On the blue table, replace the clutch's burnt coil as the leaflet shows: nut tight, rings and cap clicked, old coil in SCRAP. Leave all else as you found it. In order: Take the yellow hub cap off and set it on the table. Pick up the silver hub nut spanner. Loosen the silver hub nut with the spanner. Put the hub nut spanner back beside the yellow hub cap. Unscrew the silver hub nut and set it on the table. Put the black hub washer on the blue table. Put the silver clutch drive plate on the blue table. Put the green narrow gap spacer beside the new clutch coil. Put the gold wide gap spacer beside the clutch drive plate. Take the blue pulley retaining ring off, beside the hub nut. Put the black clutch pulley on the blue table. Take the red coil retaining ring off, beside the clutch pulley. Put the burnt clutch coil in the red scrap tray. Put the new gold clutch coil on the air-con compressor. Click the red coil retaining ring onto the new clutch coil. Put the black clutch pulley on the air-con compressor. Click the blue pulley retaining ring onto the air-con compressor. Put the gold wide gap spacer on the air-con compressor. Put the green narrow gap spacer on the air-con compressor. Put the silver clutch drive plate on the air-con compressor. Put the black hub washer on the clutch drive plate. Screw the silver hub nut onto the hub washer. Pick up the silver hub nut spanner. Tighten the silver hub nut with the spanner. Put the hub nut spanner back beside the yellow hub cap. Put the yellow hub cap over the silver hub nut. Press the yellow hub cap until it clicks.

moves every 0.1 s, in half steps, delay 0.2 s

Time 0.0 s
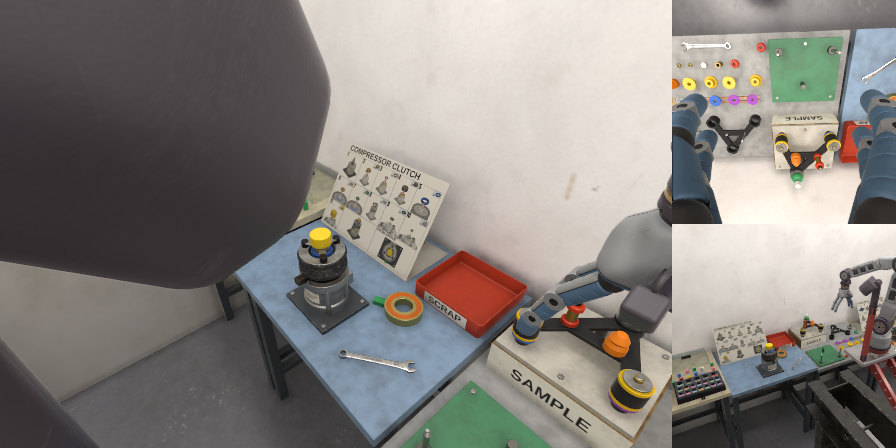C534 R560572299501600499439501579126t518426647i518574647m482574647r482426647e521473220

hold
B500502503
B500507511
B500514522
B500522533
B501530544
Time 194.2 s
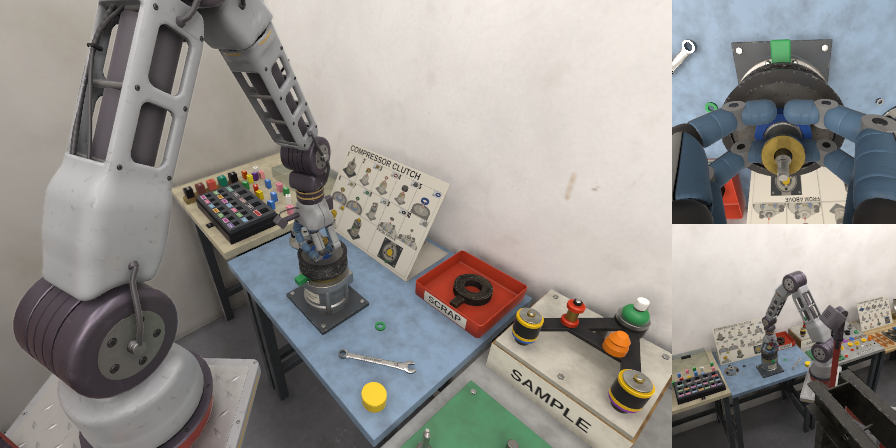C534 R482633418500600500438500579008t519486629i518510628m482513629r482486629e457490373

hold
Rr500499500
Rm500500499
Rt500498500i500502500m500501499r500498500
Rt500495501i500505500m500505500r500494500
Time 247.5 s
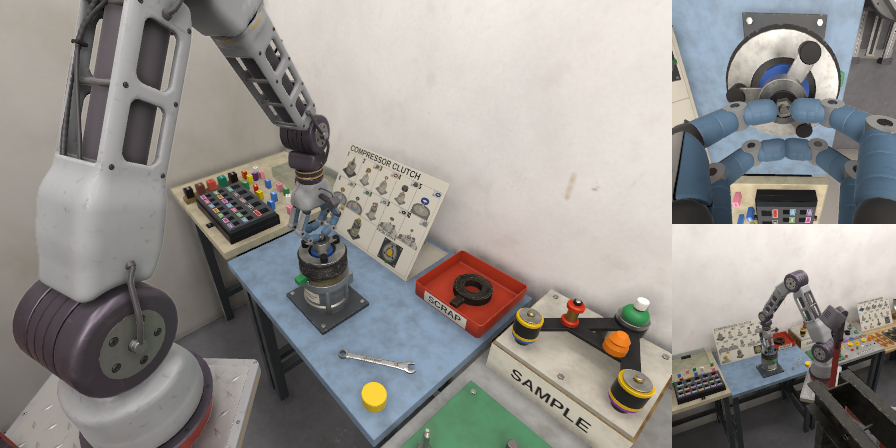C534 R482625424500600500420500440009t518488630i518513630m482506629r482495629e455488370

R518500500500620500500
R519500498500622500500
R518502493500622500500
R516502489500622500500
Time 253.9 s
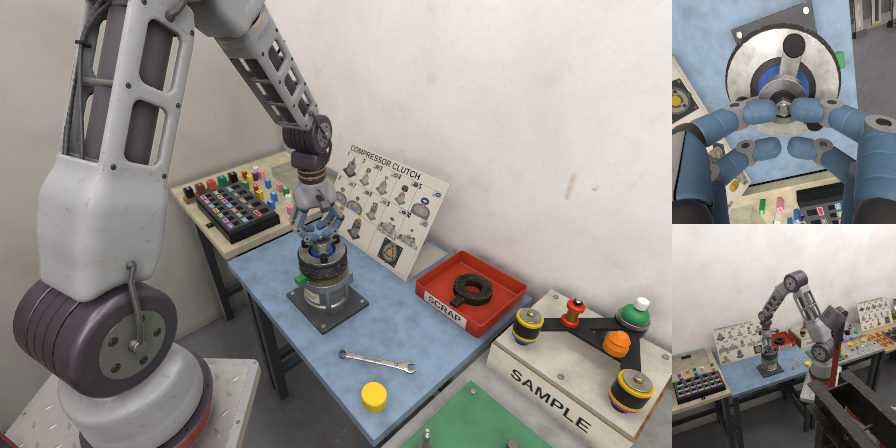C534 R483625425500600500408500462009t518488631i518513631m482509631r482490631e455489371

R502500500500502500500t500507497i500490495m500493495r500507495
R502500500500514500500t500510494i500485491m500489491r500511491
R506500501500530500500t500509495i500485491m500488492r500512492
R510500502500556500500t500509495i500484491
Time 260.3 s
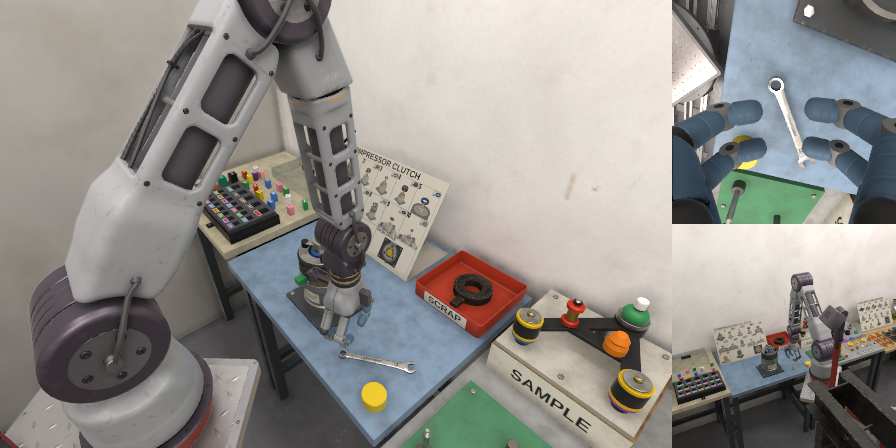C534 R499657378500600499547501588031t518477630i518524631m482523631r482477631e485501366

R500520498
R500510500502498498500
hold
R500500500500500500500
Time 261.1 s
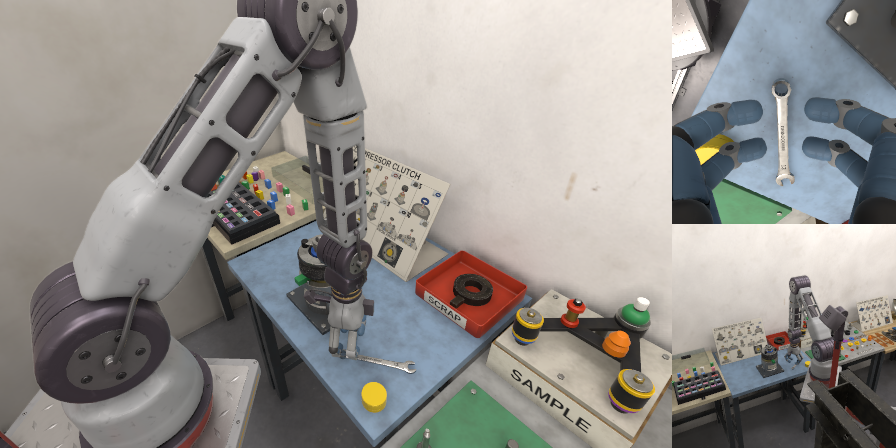C534 R500664378500600500524500597031t518477630i518524631m482523631r482477631e490507369

R501540496500502500500
R500546498
R502544500
R500532500
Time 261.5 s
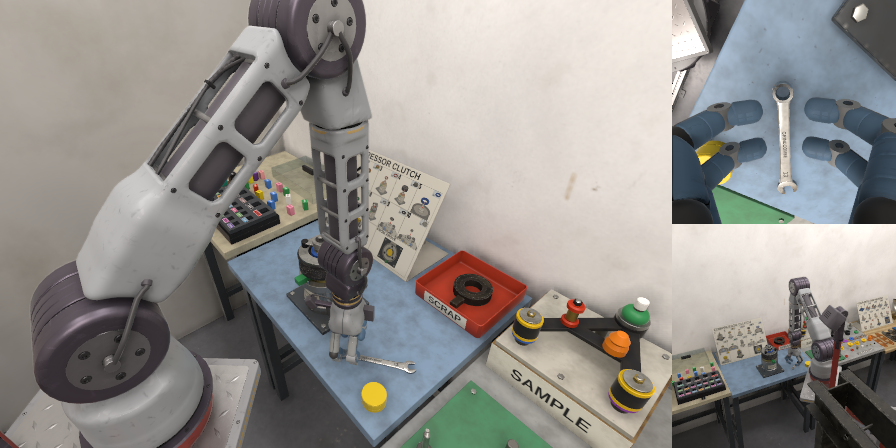C534 R500669377500600500525500597031t518477630i518524631m482523631r482477631e493511371

R500518500
hold
hold
hold
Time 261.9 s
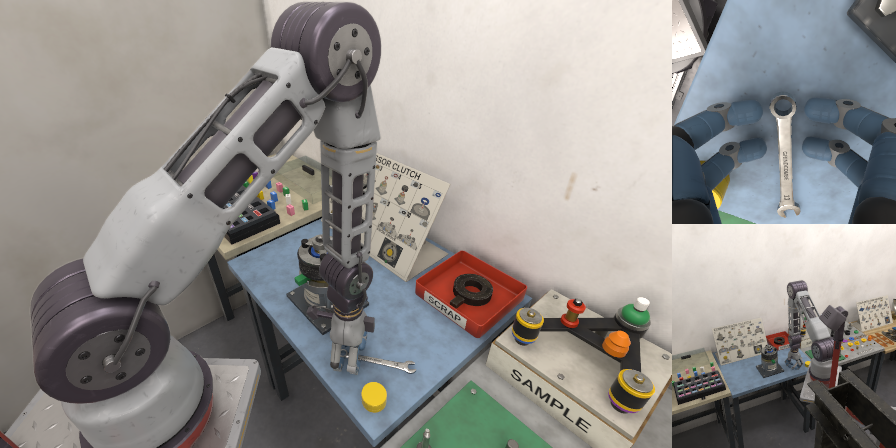C534 R500676377500600500525500597031t518477630i518524631m482523631r482477631e497518374

R500502500
R500506500
R500508500
R500508500
R500508500
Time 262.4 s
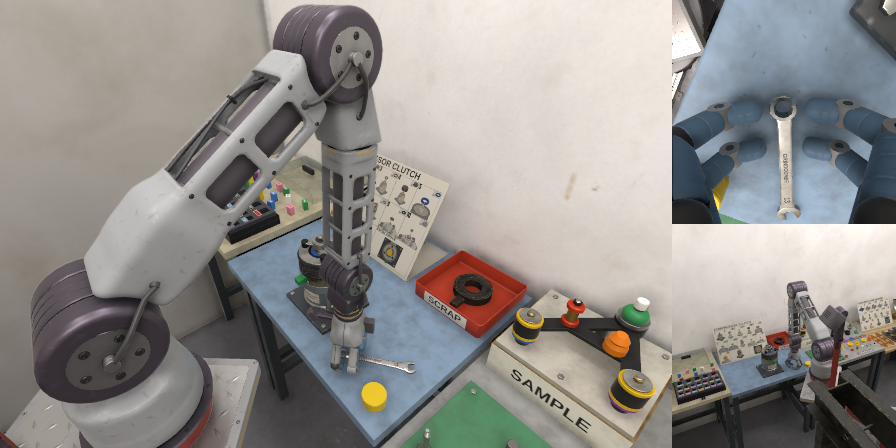C534 R500677377500600500525500597031t518477630i518524631m482523631r482477631e498519375

R500500500
hold
hold
hold
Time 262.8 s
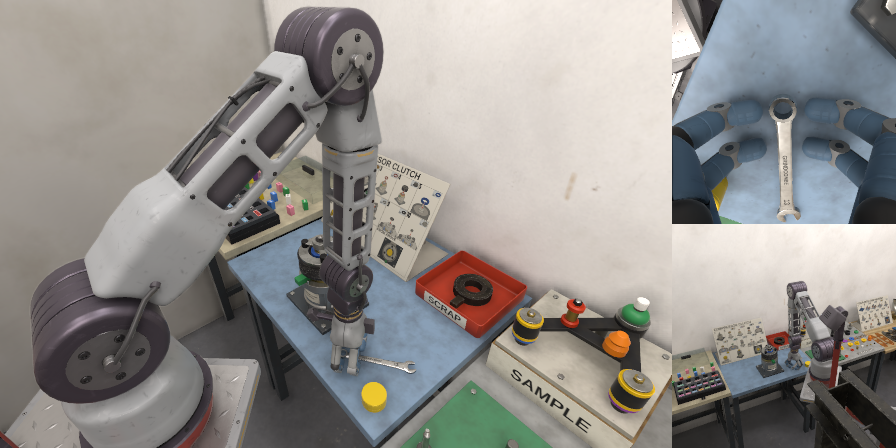C534 R500677377500600500525500597031t518477630i518524631m482523630r482477630e498519375

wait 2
R500502500t500502500i500498500m500498500r500501500
Rt500505500i500495500m500495500r500505500
hold
Rt500503500i500495500m500495500r500505500
R500502500t500502500i500495500m500495500r500505500
Rt500502500i500495500m500495500r500505500
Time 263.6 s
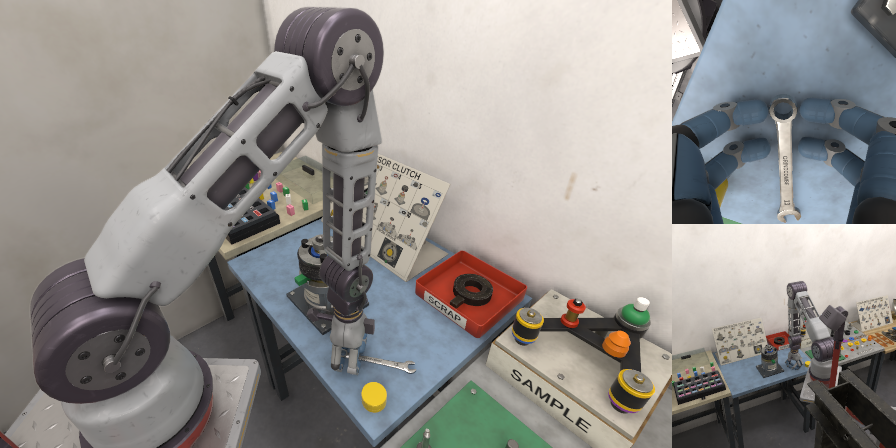C534 R500677377500600500525500597022t518481630i518520630m482519630r482481630e498519375

Rt500503500i500495500m500495500r500504500
Rt500503500i500495500m500495500r500504500
Rt500498500i500501500m500495500r500504500
Rm500500501r500502500
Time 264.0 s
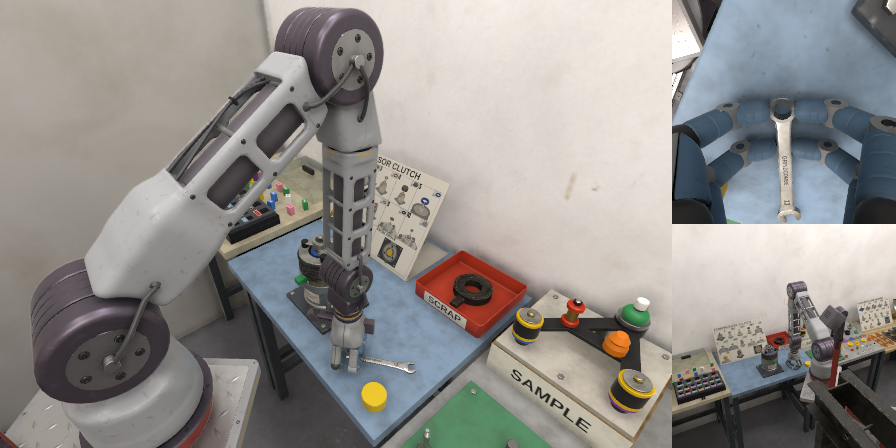C534 R500677377500600500525500597015t518483630i518515630m482513630r482486630e498519375

Rt500505497i500492496m500494496r500506496
Rt500511495i500484492m500486491r500514492
Rt500514493i500480488m500481487r500519488
Rm500482489
hold
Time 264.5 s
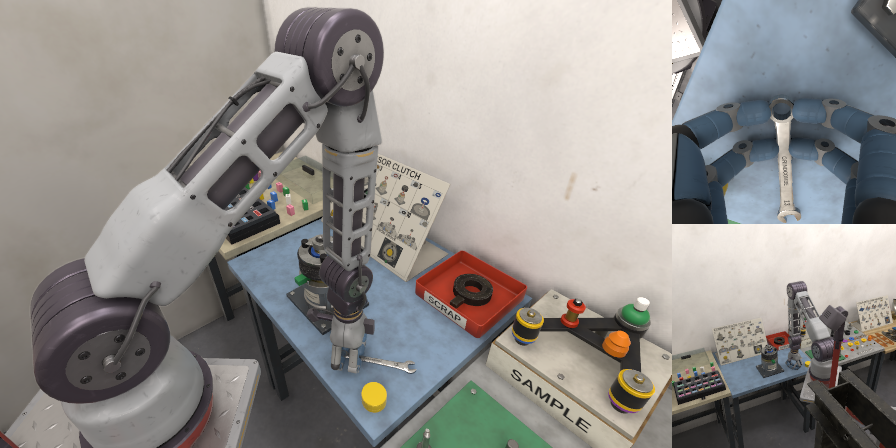C534 R500678377500600500525500597013t518484629i518514630m482511629r482488629e498519375

R500496500r500517490
R500488500t501512493
R500476500
R500462500
R500446500
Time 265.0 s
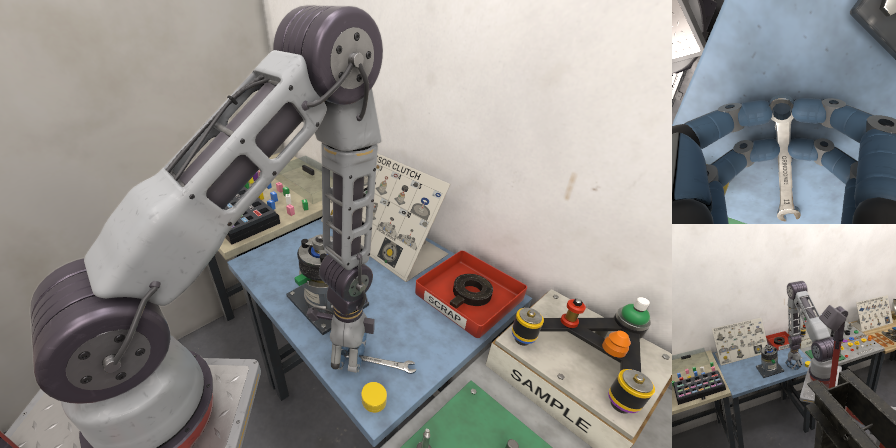C534 R500677377500600500525500597013t518484630i518514630m482511629r482488629e498518374

R498434500
R498420500
R500412500500496500500
R500406500500478500500
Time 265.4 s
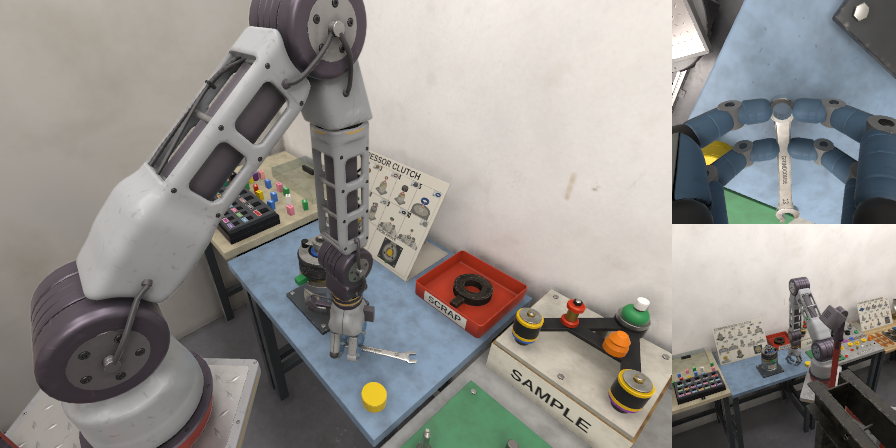C534 R500666377500600500525500597013t519484630i518514630m482510629r482488629e491508370

R500406500500456500500
R498406500500438502500
R498408500498426502500
R500410502500416500500
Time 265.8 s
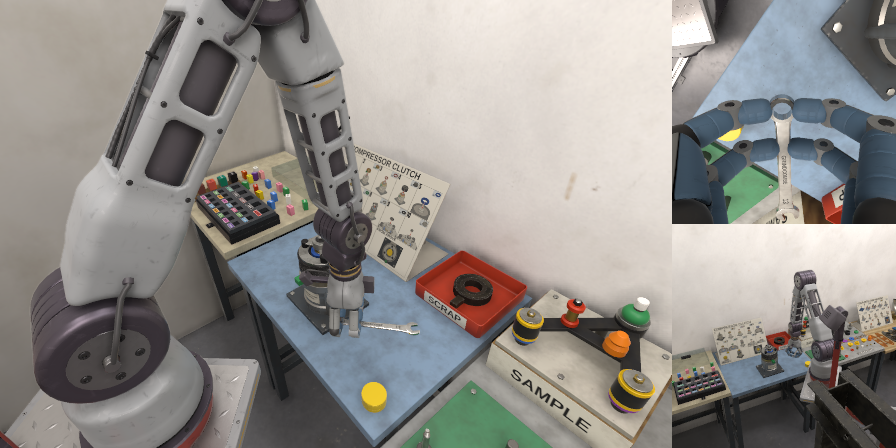C534 R500647377501600500510499600013t519484630i518514630m482510629r482488629e478493359

R497414504500408500500
R495424505500404500500
R495438507500402500500
R492456511500404500500
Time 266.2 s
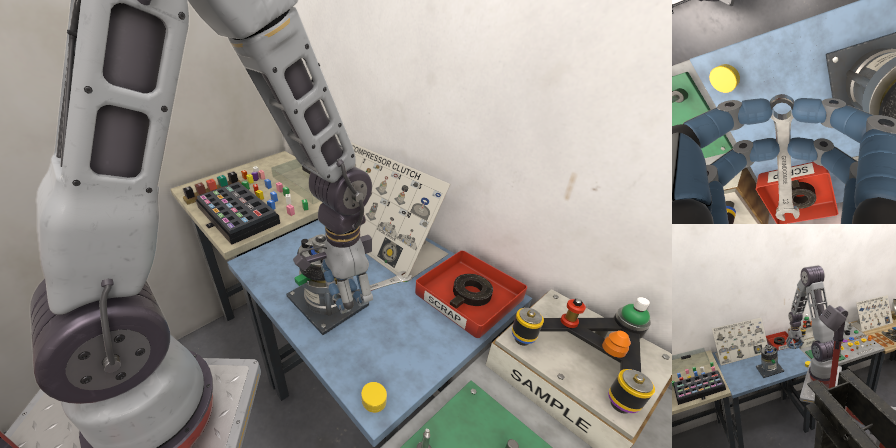C534 R499627377500600500453500588013t519484630i518514630m482510629r482488629e463482348

R489472512500406500500i500480487m500483490
R492486509500412500500
R497494504500420500500
R495502505500430498500
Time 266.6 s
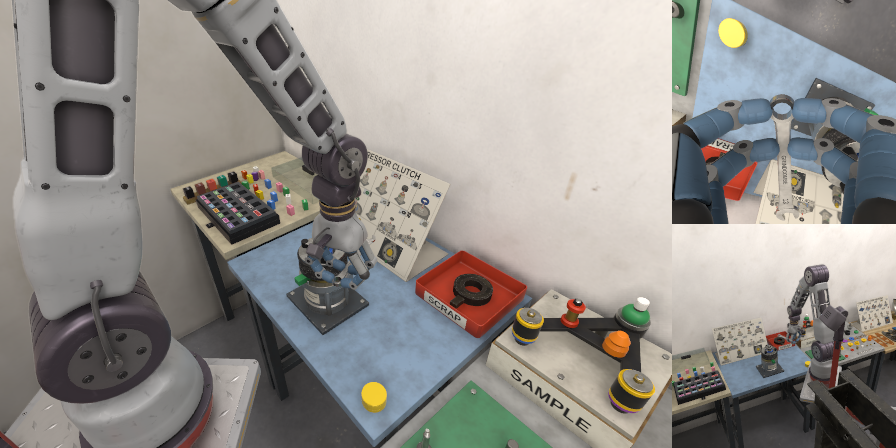C534 R498617379500600500407500537013t519484630i518514630m482510629r482488629e454478342

R489508512500444498500
R487518516500468500500
R487526516500488500500
R490528508
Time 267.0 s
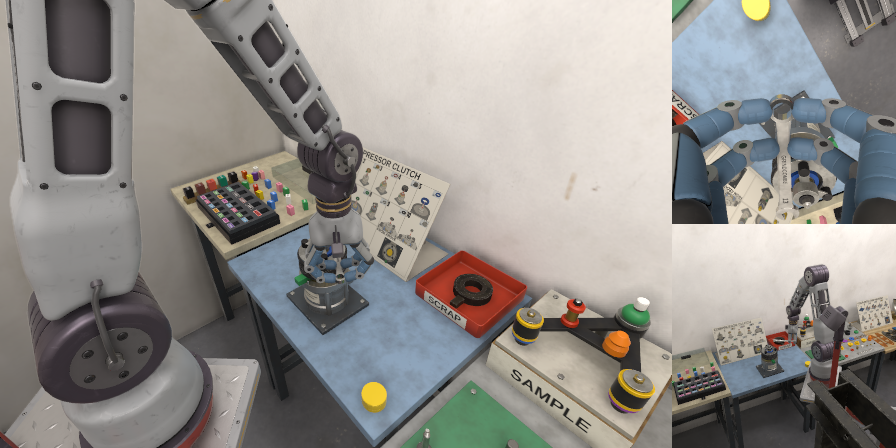C534 R496617381500600500401500487013t519484630i518514630m482510630r482488629e454478343

R495524503
R500514500
hold
hold
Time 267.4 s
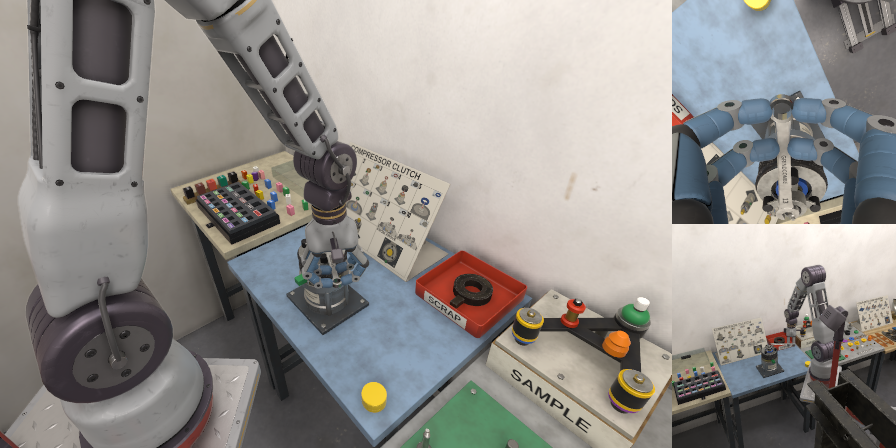C534 R494623383500600500402500481013t519484630i518514630m482510630r482488629e457480347

hold
R497502504
R495506507t499513492i501480487m501484490r501517490
R494506509
R497506506
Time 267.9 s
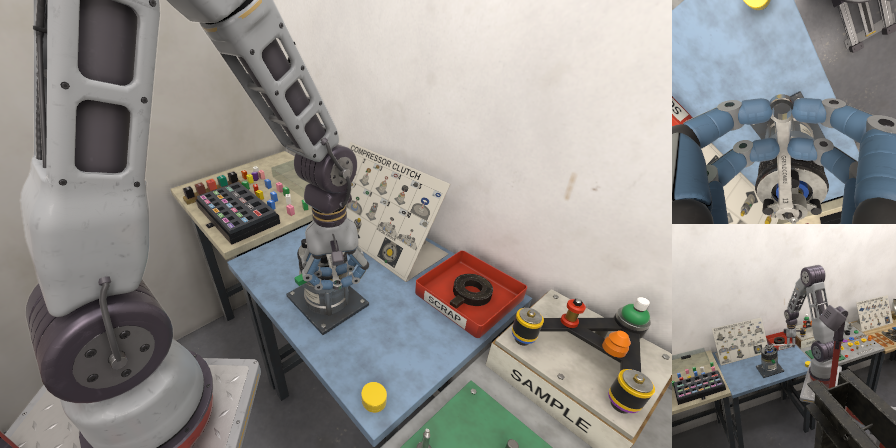C534 R494623383500600500402500482013t519484630i518514630m482510630r482488629e457480348

R499506504
R500506502
hold
hold
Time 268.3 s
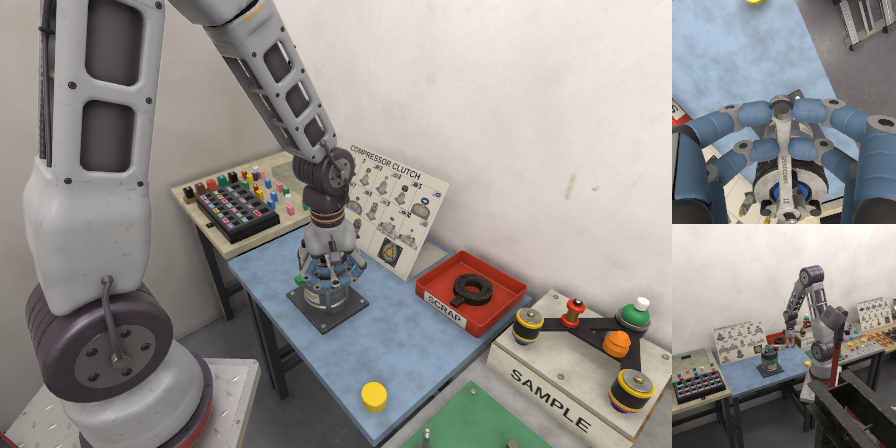C534 R493625384500600500402500482013t517484630i518514630m482510630r482488629e458481349

hold
hold
R498500500
R496500501
hold
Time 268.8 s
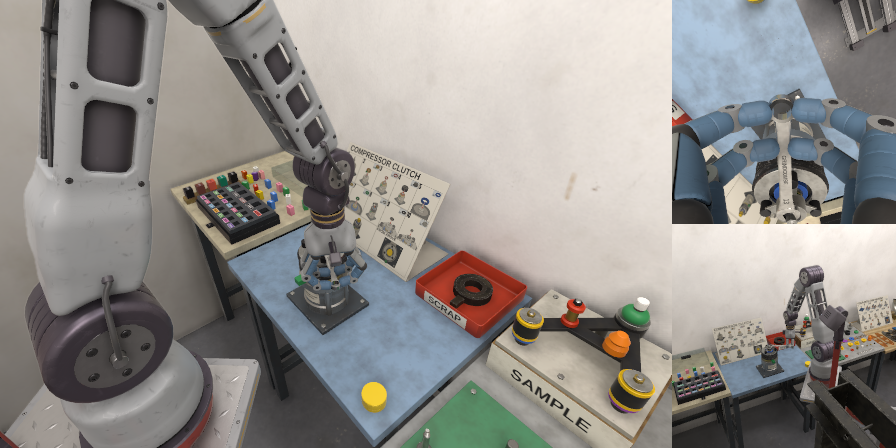C534 R493625384500600500402500482013t517484630i518514630m482510630r482488629e458481349

R497500504
R499500506
hold
R498500502
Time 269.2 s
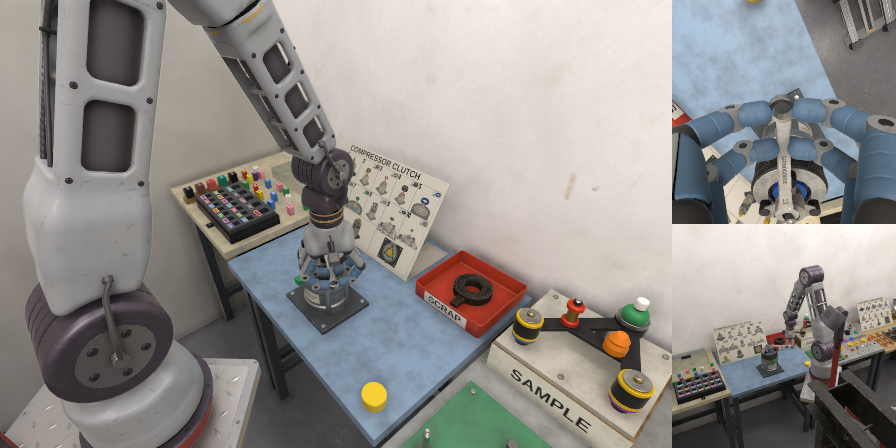C534 R493625385500600500402500482013t517484630i518514630m482510630r482488629e458481349

R497500504
R497502506i500480486m501484491r500517491
R497502507
R496500509
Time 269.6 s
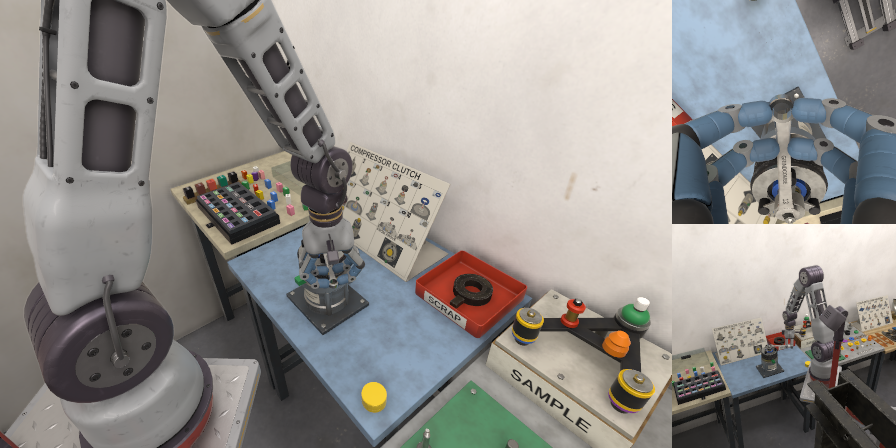C534 R492625386500600500402500482013t517484630i518514630m482510630r482488629e458481350

R497500507
hold
R500500500
hold
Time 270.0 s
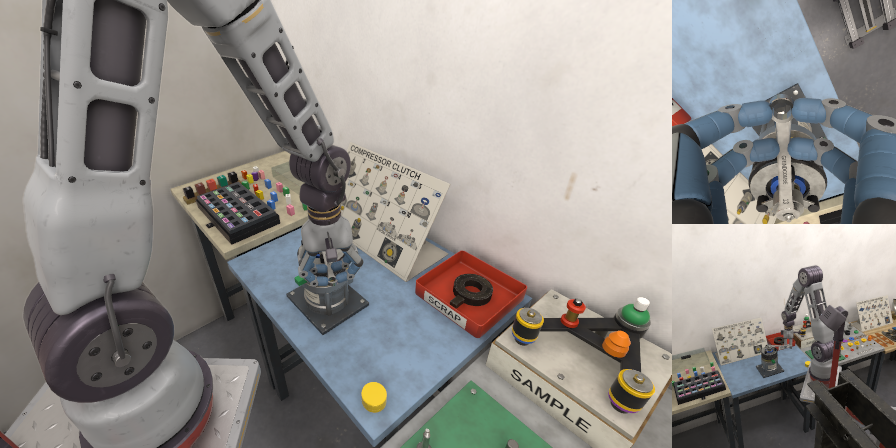C534 R492625387500600500402500482013t517484630i518514630m482510630r482488630e457481351

hold
R486500497500512500500
R472500497500524500500
R460500496498534500500
R455502499498538502500
R451502503500542502500
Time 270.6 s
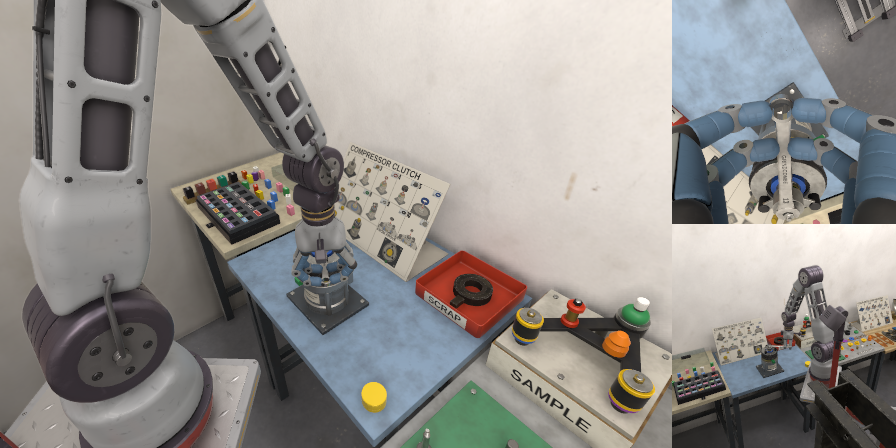C534 R488625387500600501400500493013t517484630i518514630m482510630r482488630e456480350

R448500506500544500500
R444500514498548500500
R441500519498552502500
R442502525500554502500
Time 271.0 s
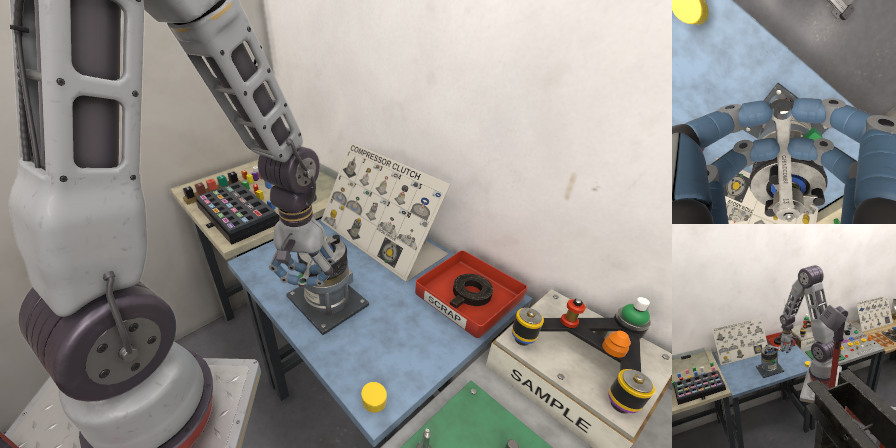C534 R477625388501600500403501524013t517484630i518514630m482510630r482488630e451479350

R443500532500556502500
R445500540500558502500t501513491i500480485
R448500547500560502500
R453502554500562502500
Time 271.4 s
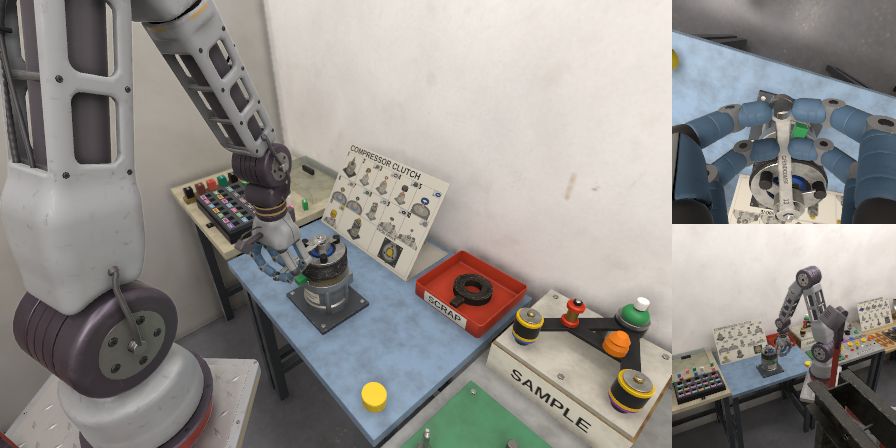C534 R465625393500600500420500560013t517484630i518514630m482510630r482488630e445479352

R458500559500562502500
R465500563500560502500
R473500566500560502500
R480500570500560502500
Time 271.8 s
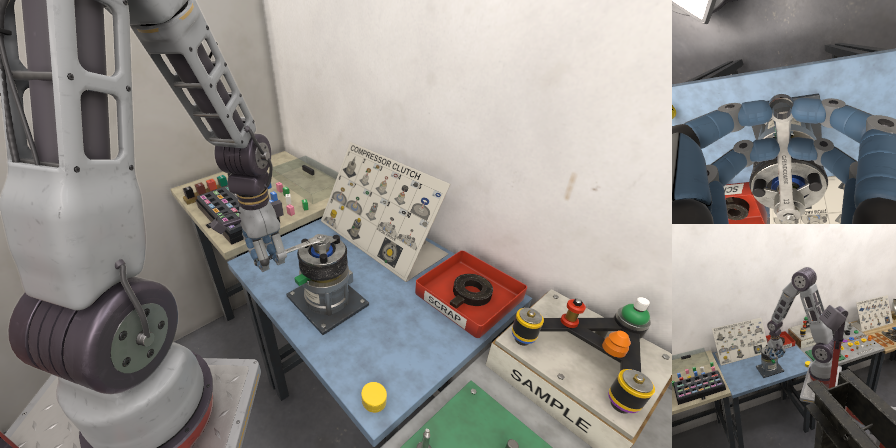C534 R455625404501600500453500588013t518484630i518514630m482510630r482488630e441480357

R487500569500560502500
R495500568502558500500
R501500567502554500500
R508500563502552502500
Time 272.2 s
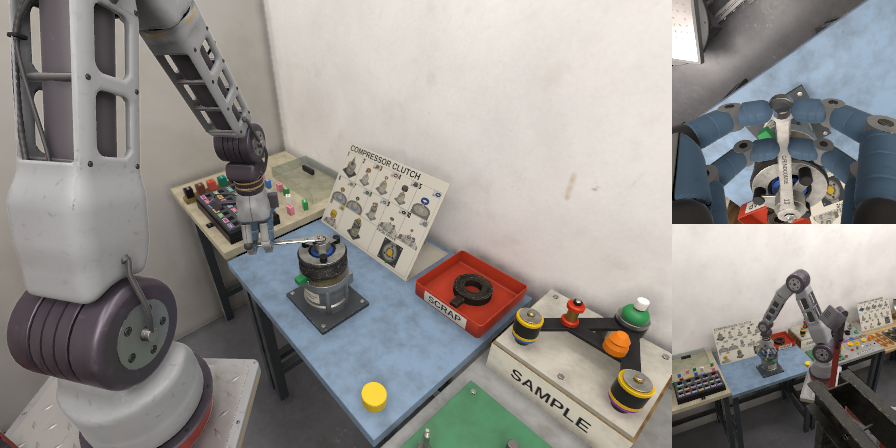C534 R451625417500600499494501600013t518484630i518513630m482510630r482488630e439483365

R513500560500550502500
R518500556500546500500
R519500551502540500500t501514490m500485492r500516491
R520498543502536500500
